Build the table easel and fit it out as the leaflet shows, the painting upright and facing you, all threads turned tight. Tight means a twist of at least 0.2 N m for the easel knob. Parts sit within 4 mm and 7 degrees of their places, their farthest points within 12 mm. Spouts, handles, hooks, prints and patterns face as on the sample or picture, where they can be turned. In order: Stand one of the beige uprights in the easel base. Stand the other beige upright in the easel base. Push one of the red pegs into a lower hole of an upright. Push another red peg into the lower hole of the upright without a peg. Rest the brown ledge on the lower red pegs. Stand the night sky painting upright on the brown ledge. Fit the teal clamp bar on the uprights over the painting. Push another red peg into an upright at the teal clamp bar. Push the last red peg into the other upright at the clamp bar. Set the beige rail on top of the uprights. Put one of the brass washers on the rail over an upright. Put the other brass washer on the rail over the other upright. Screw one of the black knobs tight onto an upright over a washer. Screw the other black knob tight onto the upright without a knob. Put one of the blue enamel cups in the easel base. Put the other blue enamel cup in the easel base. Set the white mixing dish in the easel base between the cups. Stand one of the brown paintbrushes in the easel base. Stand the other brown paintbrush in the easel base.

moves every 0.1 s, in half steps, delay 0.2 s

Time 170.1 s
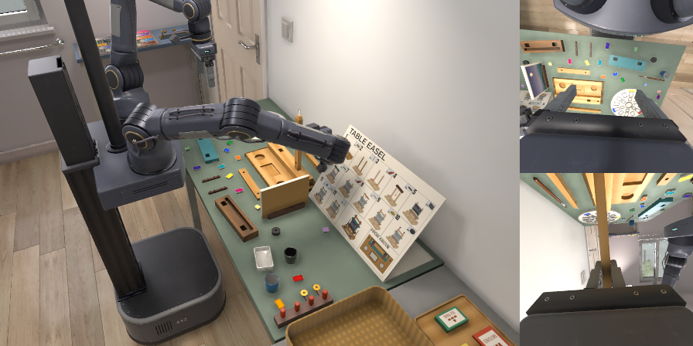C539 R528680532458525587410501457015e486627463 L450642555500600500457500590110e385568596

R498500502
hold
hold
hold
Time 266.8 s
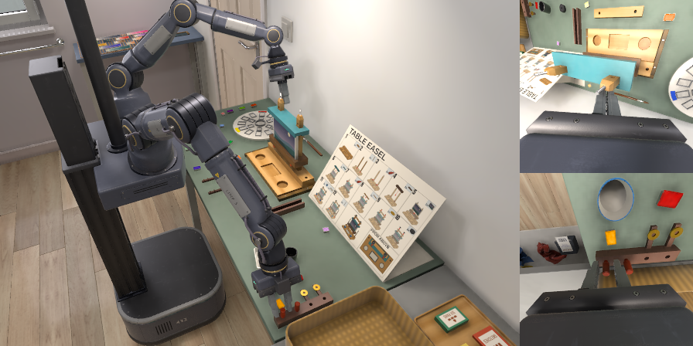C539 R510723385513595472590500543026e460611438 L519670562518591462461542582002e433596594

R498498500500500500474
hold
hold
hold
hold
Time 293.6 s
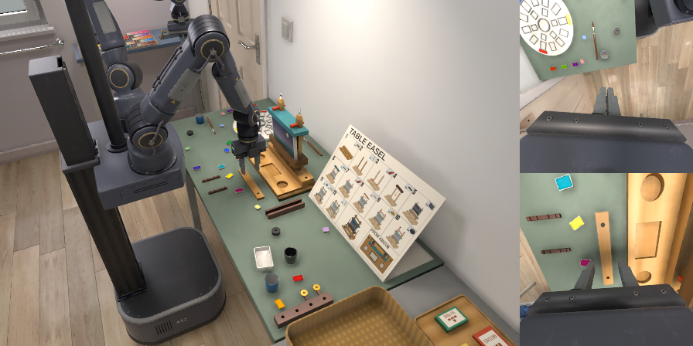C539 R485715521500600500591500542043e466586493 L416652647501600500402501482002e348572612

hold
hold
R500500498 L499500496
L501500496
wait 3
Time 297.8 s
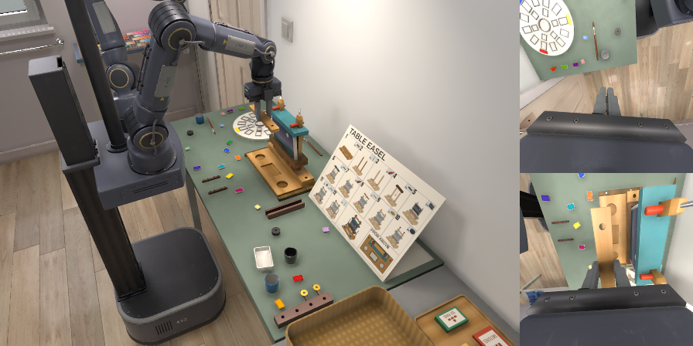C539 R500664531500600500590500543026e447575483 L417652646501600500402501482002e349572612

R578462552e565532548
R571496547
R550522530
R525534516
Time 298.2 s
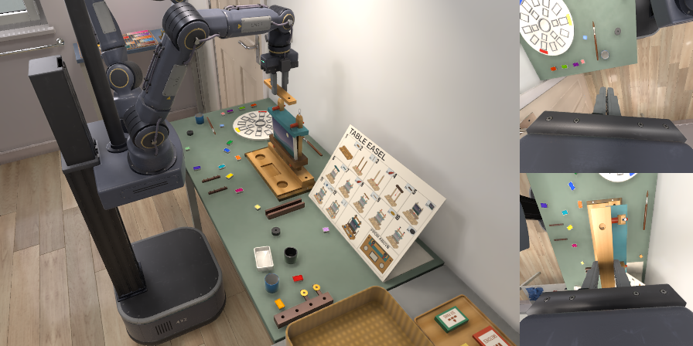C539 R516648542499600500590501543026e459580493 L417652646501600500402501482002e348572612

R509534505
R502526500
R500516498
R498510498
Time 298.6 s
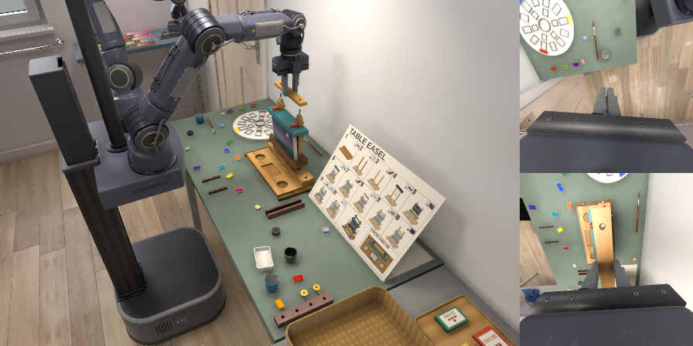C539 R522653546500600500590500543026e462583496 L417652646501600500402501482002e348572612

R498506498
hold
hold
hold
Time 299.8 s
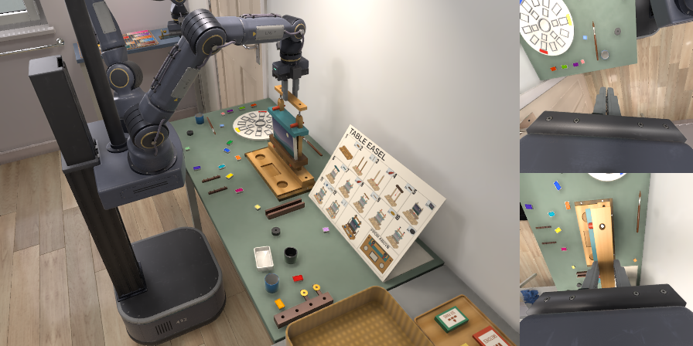C539 R522657546500600500590500543026e463583496 L417652646501600500402501482002e348572612

R498508498
R500508498
R502508498
R502510498
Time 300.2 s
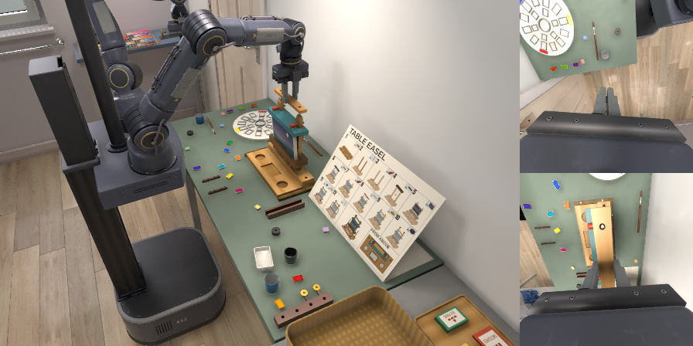C539 R521659546500600500590500543026e463584496 L417652646501600500402501482002e348572612

R500510498
R498510498
R498510498
R498508498
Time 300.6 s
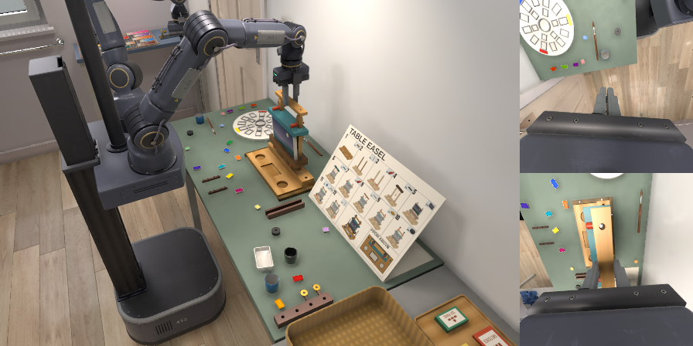C539 R522662546500600500590500543026e464584496 L417652646501600500402501482002e348572612

R498508498
R498506498
hold
R498500500
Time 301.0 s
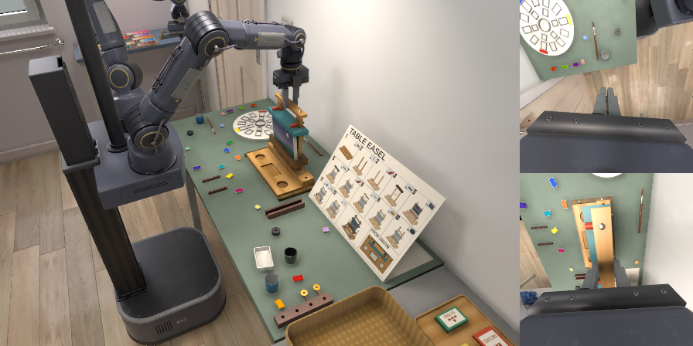C539 R522664546500600500590500543026e465585496 L417652646501600500402501482002e348572612

hold
hold
R498500498500500500516
hold
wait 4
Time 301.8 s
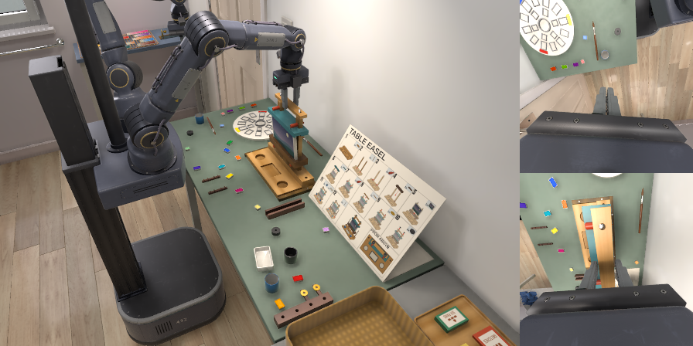C539 R522664546500600500590500543042e465585496 L417652646501600500402501482002e348572612

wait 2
R500484498502500500489
R500466498
R498450490500500500500
R498442478
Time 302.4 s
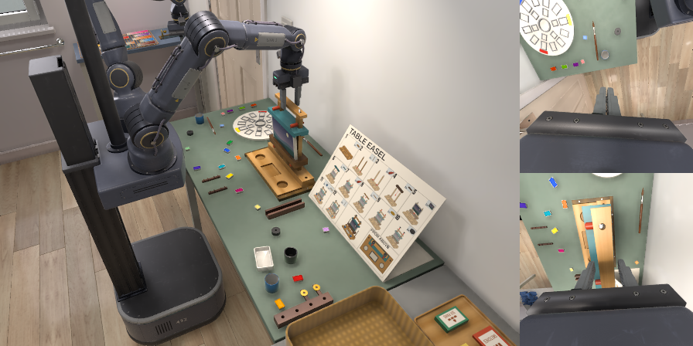C539 R522663546500600500590500543042e464584496 L417652646501600500402501482002e348572612

R500440449
R499448423
R499474399
R500502380
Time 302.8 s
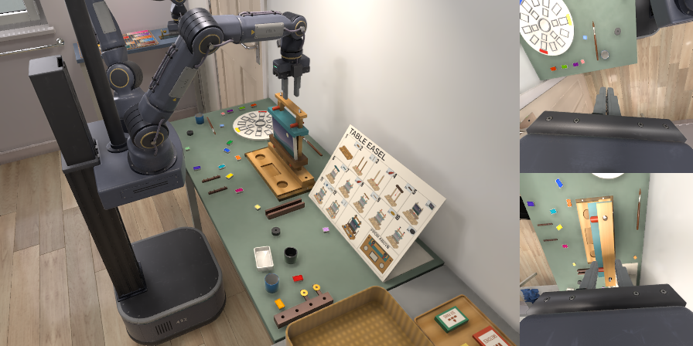C539 R522652541500600500590500543031e461582493 L417652646501600500402501482002e348572612

R502528376
R500542380
R499554385
R500558389
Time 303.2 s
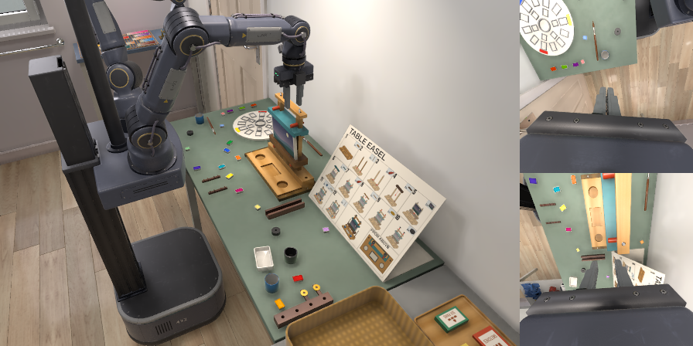C539 R523651517500600500590500543031e454578482 L417652646501600500402501482002e348572612

R500560391
R500560391e503512467
R500560391
R500560389
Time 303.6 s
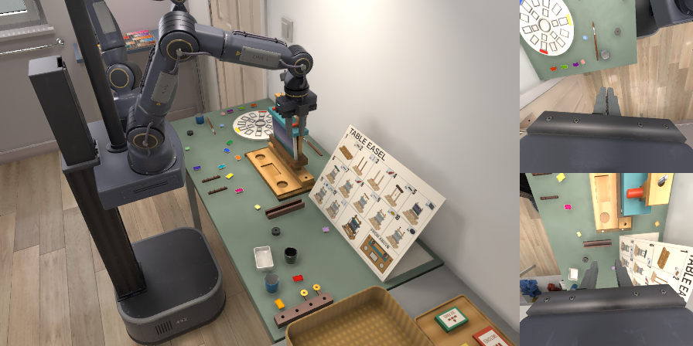C539 R523665490500600500590500543031e452580473 L417652646501600500402501482002e348572612

R502560388
R502558392
R500560391
R500560389
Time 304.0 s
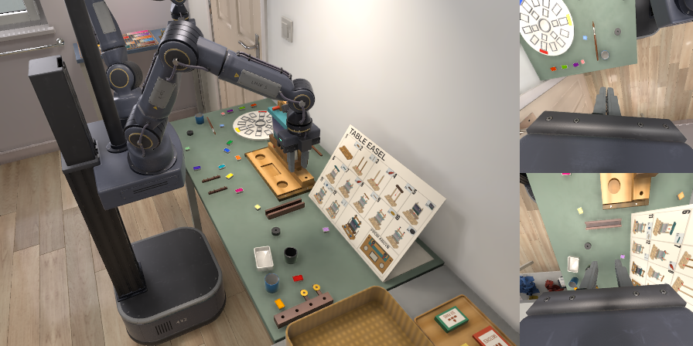C539 R524677469499600500590500543031e454583469 L417652646501600500402501482002e348572612

R499562387
R500560391
R500560391
R500560391
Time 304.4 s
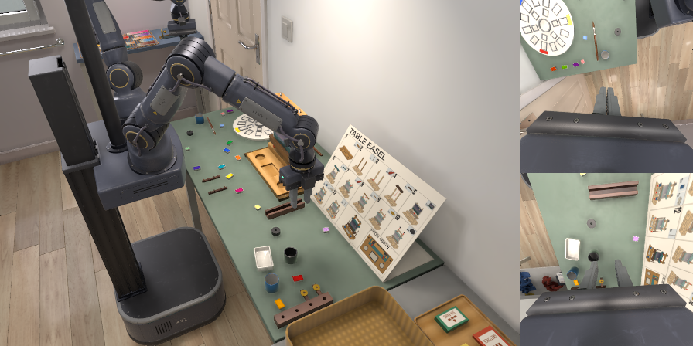C539 R525690446499600500590500543031e460590462 L417652646501600500402501482002e348572612

R500560391
R498558393e517574444
R498552405
R499542421
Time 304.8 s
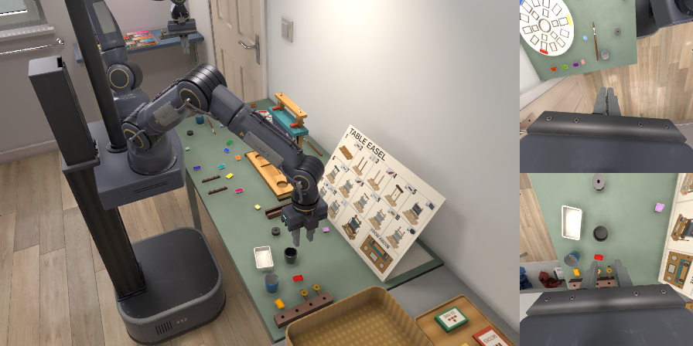C539 R525705419499600500590500543031e467607449 L417652646501600500402501482002e348572612

R500526451
R497514472
R498504486
R499500492
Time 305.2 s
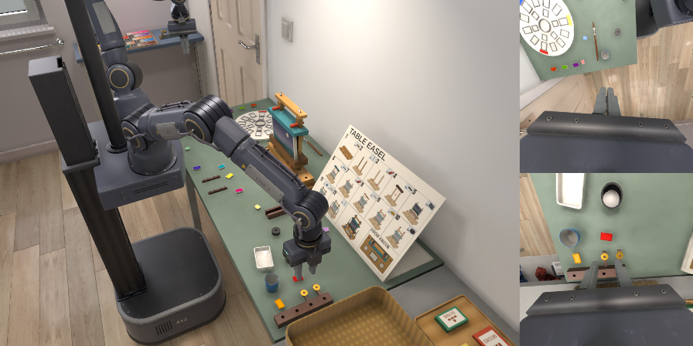C539 R526713405499600500590500543031e469617443 L417652646501600500402501482002e349572612

hold
R498500500
hold
hold
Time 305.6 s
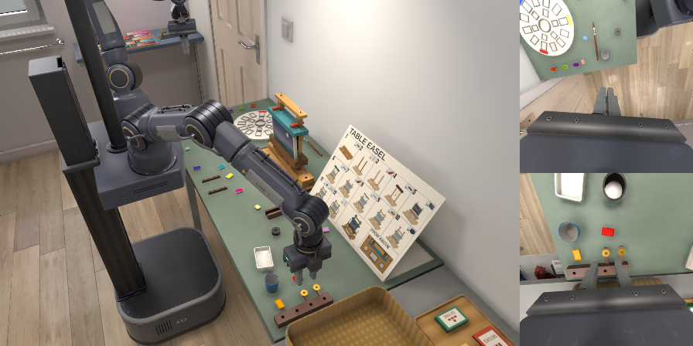C539 R526714403500600500590500543031e469618442 L417652646501600500402501482002e349572612

hold
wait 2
R496496503
hold
hold
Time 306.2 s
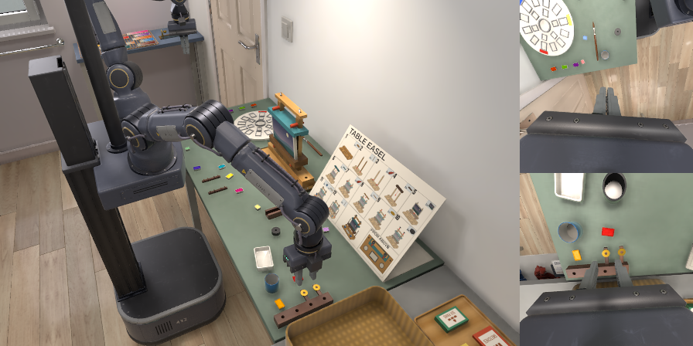C539 R526714403500600500590500543031e469618442 L417652646501600500402501482002e349572612

R498496500
hold
R498498500
R498510500
R496524501
R496540501
R496548501
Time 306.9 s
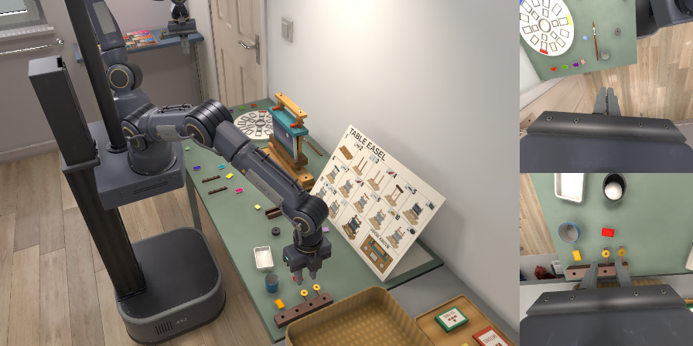C539 R526715403500600500590500543031e469619442 L417652646501600500402501482002e349572612

R496546501
R496540501
R498528500
R498518500
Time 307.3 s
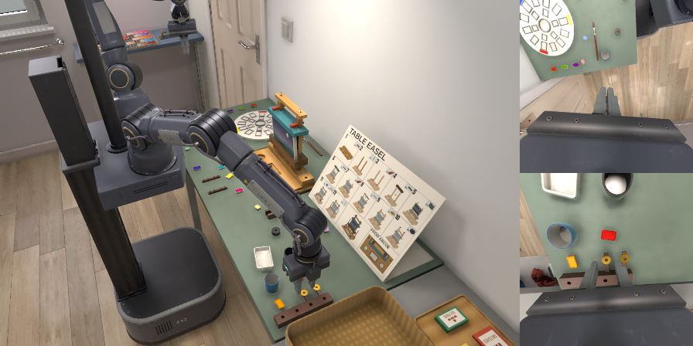C539 R525724403499600500590500543031e471624441 L417652646501600500402501482002e349572612

R498508500
hold
hold
R498498502500500498481
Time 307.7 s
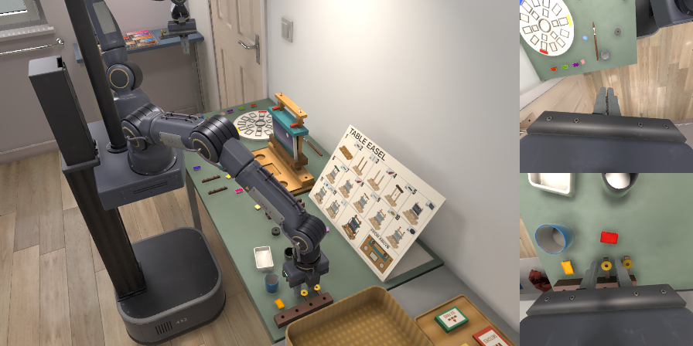C539 R525729403500600500590500543031e472628441 L417652646501600500402501482002e349572612

hold
R498496500500500500500
hold
hold
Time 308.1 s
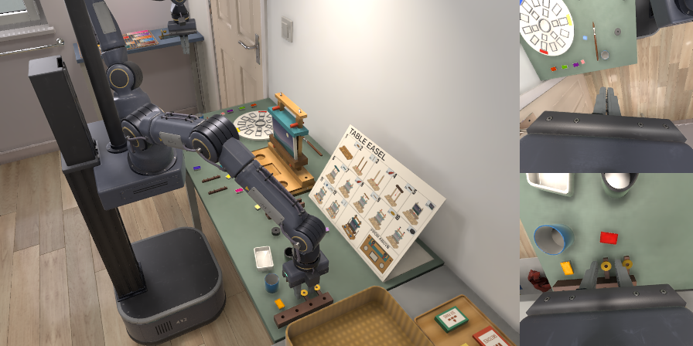C539 R525729404500600500590500543031e472627441 L417652646501600500402501482002e349572612

hold
hold
R496498501500500500493
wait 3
R498482502
R499462506
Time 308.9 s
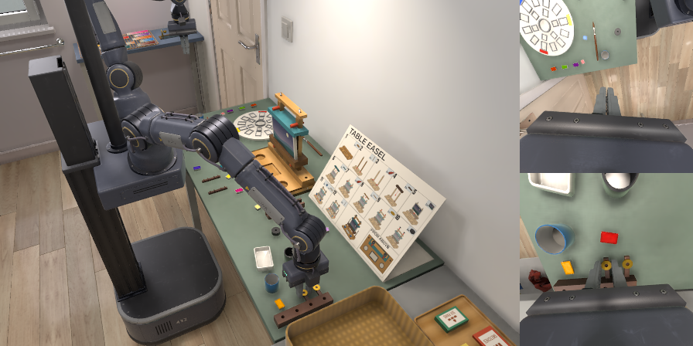C539 R525729404500600500590500543018e472627441 L417652646501600500402501482002e349572612

R498446523
R493442546
R492438576
R492434601
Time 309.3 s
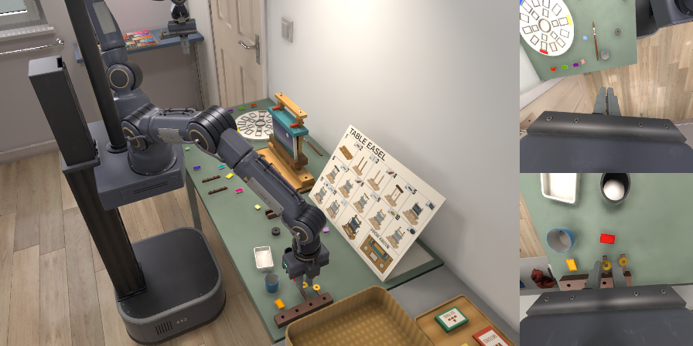C539 R525722407500600500590500543018e471622442 L417652646501600500402501482002e349572612

R491432615
R491434615
R491434617e471430547
R491432617
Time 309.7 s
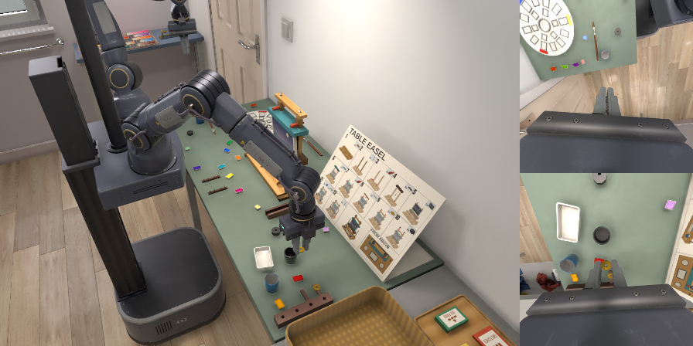C539 R524708428500600500590500543018e467604452 L417652646501600500402501482002e349572612

R489432617
R491434617
R491434617
R491432617
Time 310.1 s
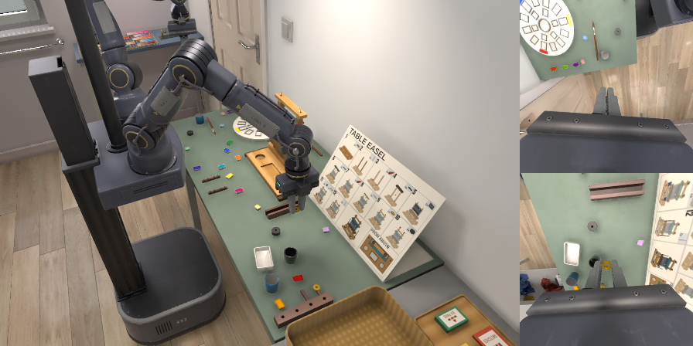C539 R522692456500600500590500543018e459587465 L417652646501600500402501482002e349572612

R491432615
R491432619
R491434617
R491434617
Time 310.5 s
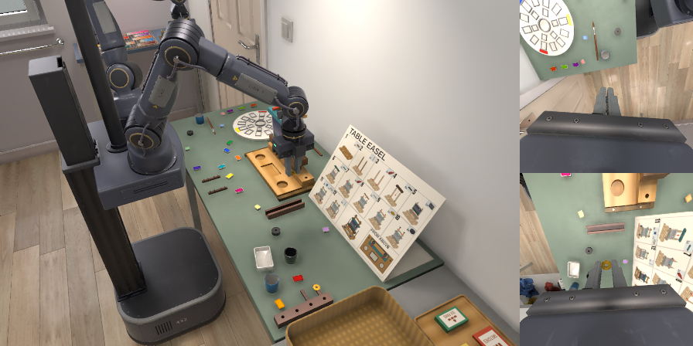C539 R520680478500600500590500543018e454582471 L417652646501600500402501482002e349572612

R493434617
R493432619
R491434617
R491434617e513500528
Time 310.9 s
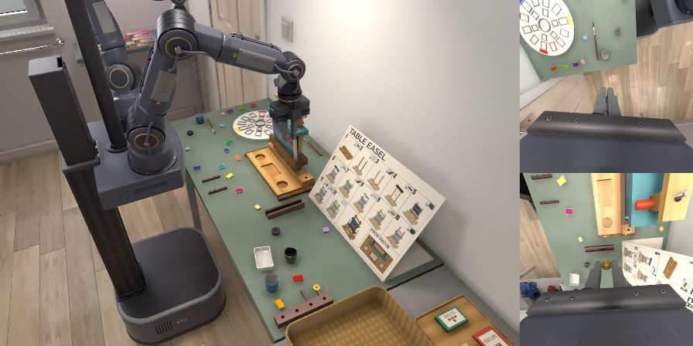C539 R519666503500600500590500543018e451578477 L417652646501600500402501482002e349572612

R491436619
R491440617
R490446621
R490454621
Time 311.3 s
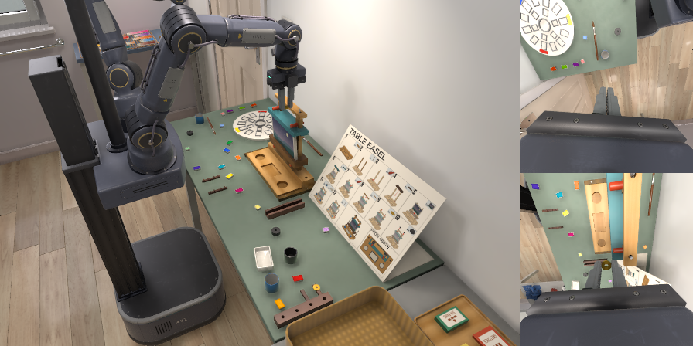C539 R517652528500600500590500543018e453577484 L417652646501600500402501482002e348572612

R492474613
R492494597
R493516566
R496532535
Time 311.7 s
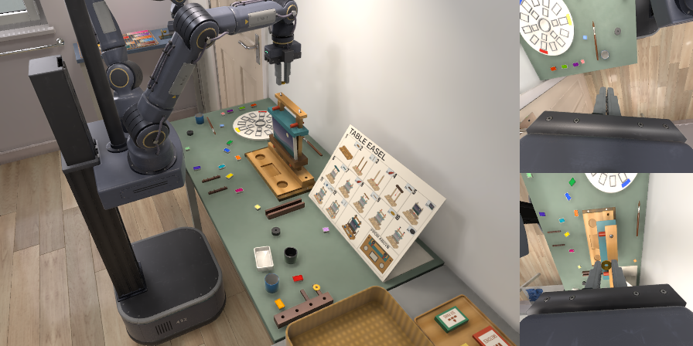C539 R515645553500600500590501543018e459580497 L417652646501600500402501482002e348572612

R500534510
R500526500
R500516498
R498508498
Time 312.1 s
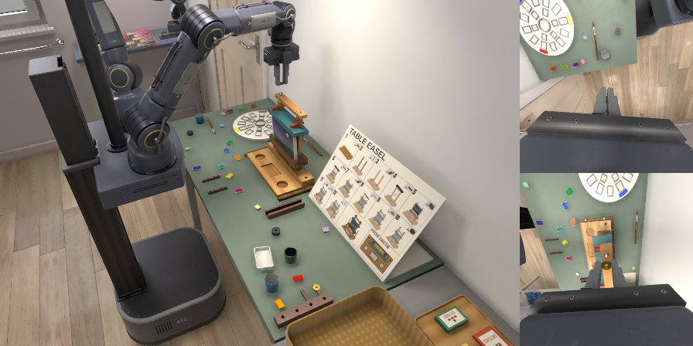C539 R515651560500600500590500543018e462583503 L417652646501600500402501482002e348572612

R498504498
hold
R500500498
hold
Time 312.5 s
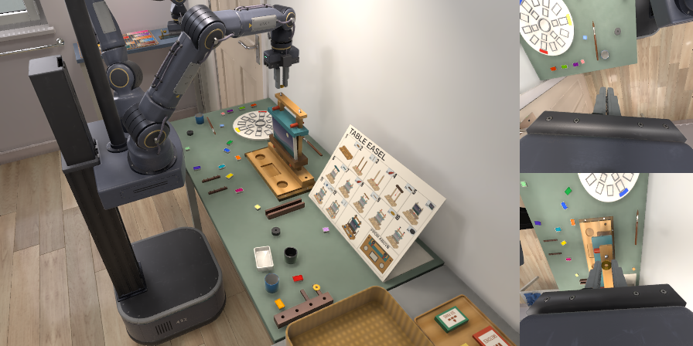C539 R515653560500600500590500543018e462583504 L417652646501600500402501482002e348572612

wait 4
R497500496
R497500494
hold
hold
hold
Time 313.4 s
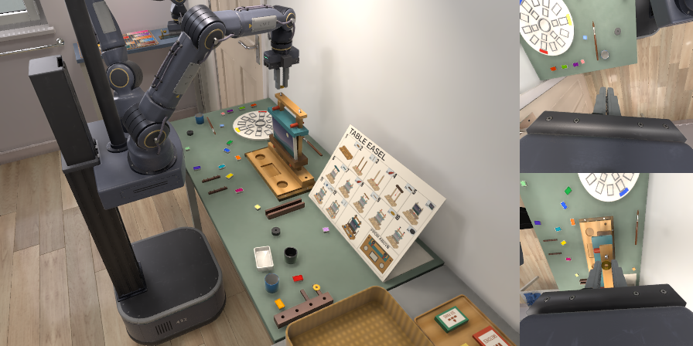C539 R515653560500600500590500543018e462583503 L417652646501600500402501482002e348572612

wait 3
R498500500
R498504502
R497508505
R496510503
R496510503
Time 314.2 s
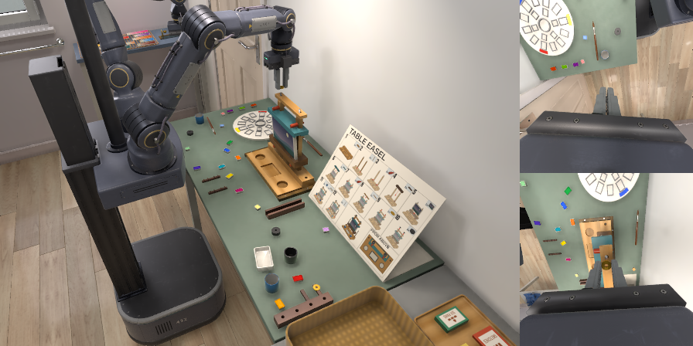C539 R515654561500600500590500543018e462583503 L417652646501600500402501482002e348572612

R498510500
R498510498
R498510498
R498510498
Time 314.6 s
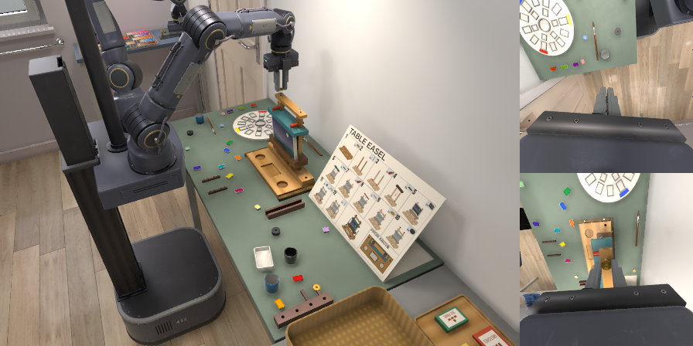C539 R514656561500600500590500543018e462583504 L417652646501600500402501482002e348572612

R500510498
R500510498
R498510498
R498510498
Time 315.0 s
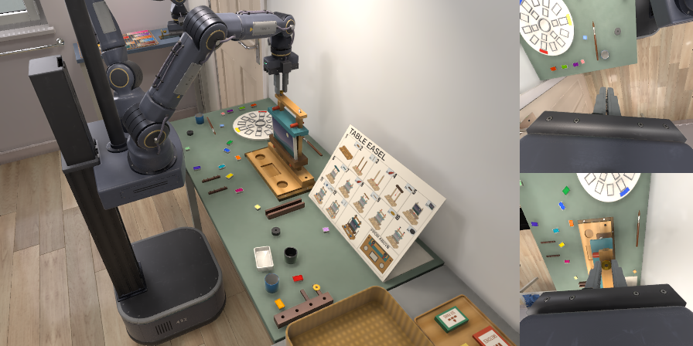C539 R514659561500600500590500543018e463584504 L417652646501600500402501482002e348572612

R500510498
R500508498
R498504498
hold
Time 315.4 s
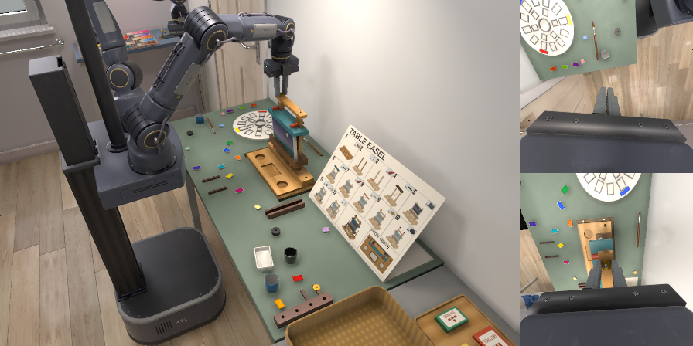C539 R514661561500600500590500543018e463584505 L417652646501600500402501482002e348572612

hold
hold
R498500498500500500511
hold
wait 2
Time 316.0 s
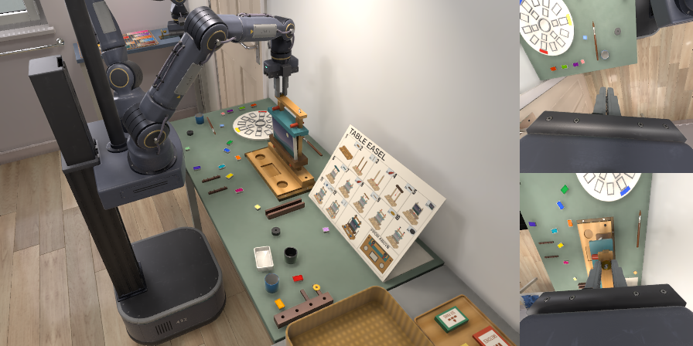C539 R514661561500600500590500543018e463584505 L417652646501600500402501482002e348572612

hold
hold
R500482498
R499462496e497498492
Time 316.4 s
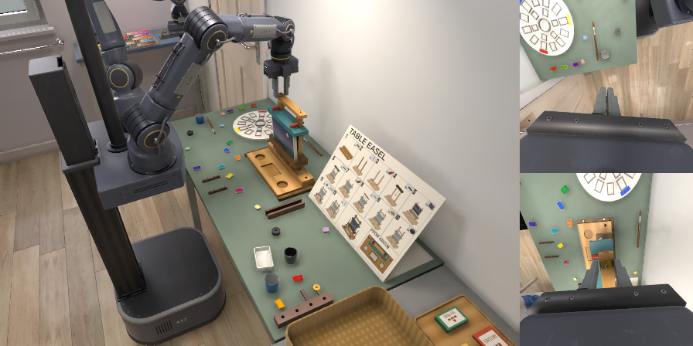C539 R514661561500600500590500543029e463584505 L417652646501600500402501482002e348572612

R500446486500502500500
R503440469
R506440438500504500500
R509450409500506500500
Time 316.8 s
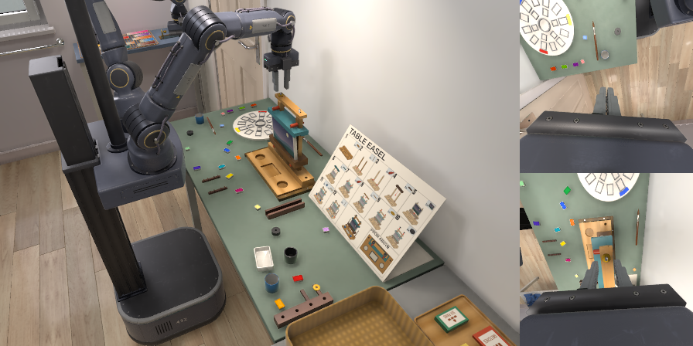C539 R515651558500600500591500542029e461582502 L417652646501600500402501482002e348572612

R511478383500508500500
R513508372500508500500
R515534370500508500500
R514548376500508500500
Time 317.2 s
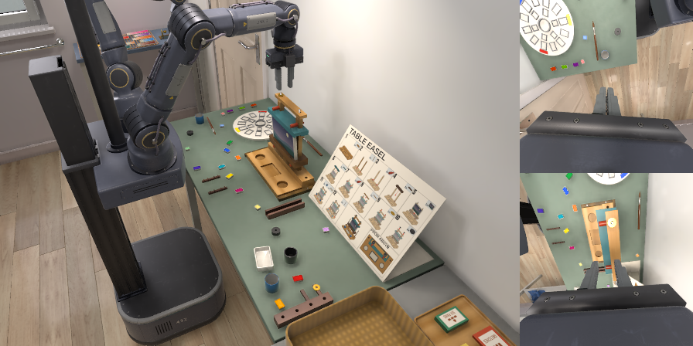C539 R517646540500600500592500538029e457579493 L417652646501600500402501482002e348572612

R512558376500508500500
R512560380500508500500
R513562384500508500500
R513562382498508500500
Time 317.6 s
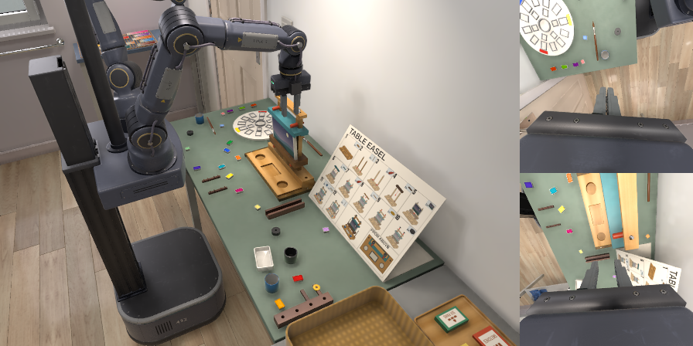C539 R521658510500600500595500532029e452578480 L417652646501600500402501482002e348572612

R512562380498508500500
R511562383500508500500e515518467
R513562382500508498500
R513560384500506498500
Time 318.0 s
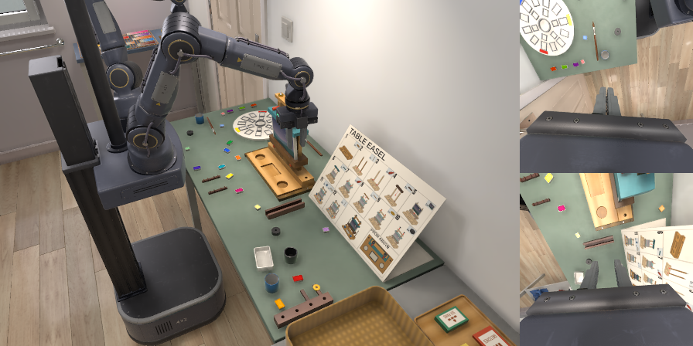C539 R524672485499600500596501526029e454581474 L417652646501600500402501482002e348572612

R513560384500506500500
R512562380500508500500
R511562385500508498500
R511562383498508498500
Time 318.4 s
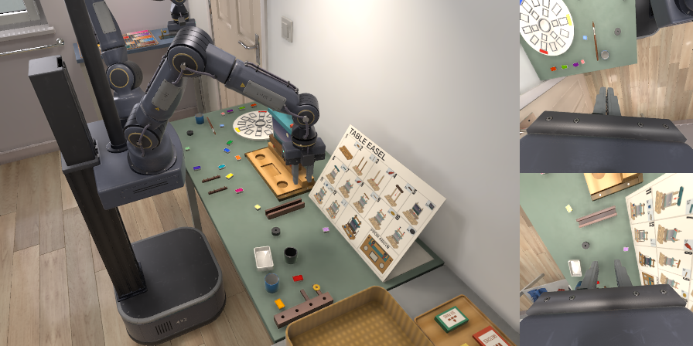C539 R528686460499600501598500521029e461587467 L417652646501600500402501482002e348572612

R513562382498508500500
R512562380500508500500
R513562382500508498500e529578444
R511560387500508498500
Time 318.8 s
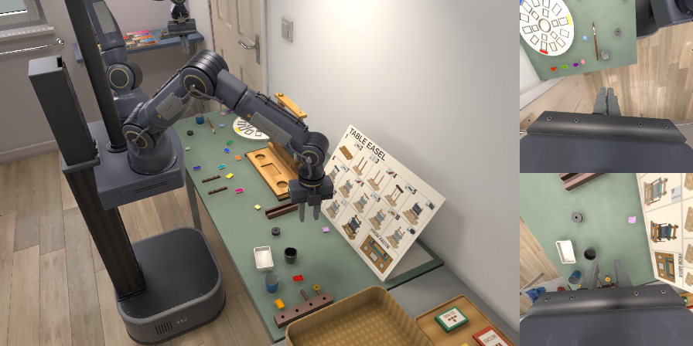C539 R531699434499600500599501516029e469600458 L417652646501600500402501482002e348572612

R509554397500506498500
R508542415500504498500
R507530442498504500500
R503516469
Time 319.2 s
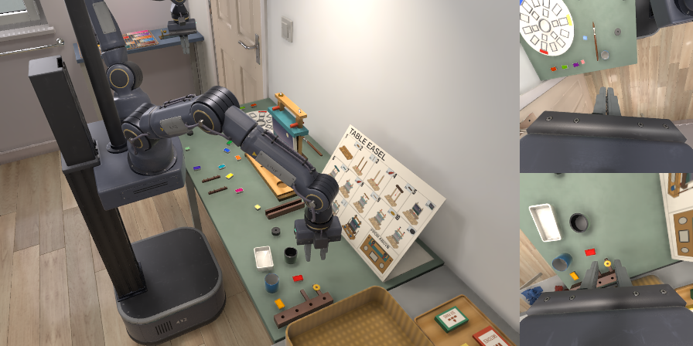C539 R533710414500600501599500511029e472613450 L417652646501600500402501482002e348572612

R500506486
R499500492
R499500496
hold
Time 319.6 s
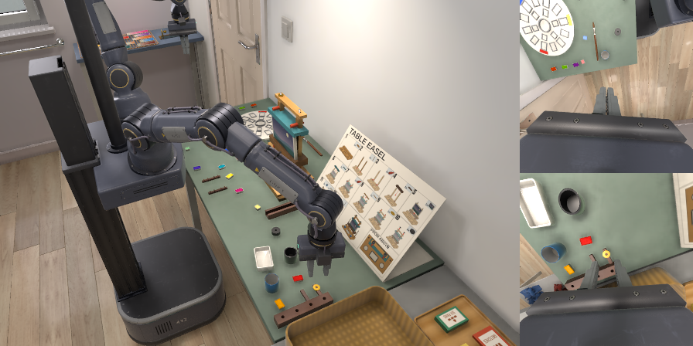C539 R534714408499600500599501510029e474623446 L417652646501600500402501482002e348572612

hold
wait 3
R499496504
hold
R496496503
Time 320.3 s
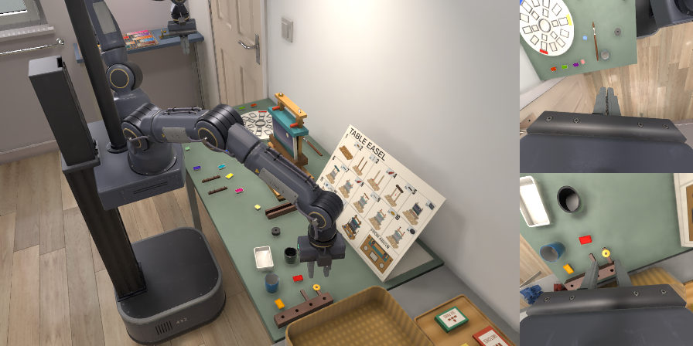C539 R534714407499600500599501510029e474623446 L417652646501600500402501482002e348572612

hold
hold
R498510500
R498524500500502498500
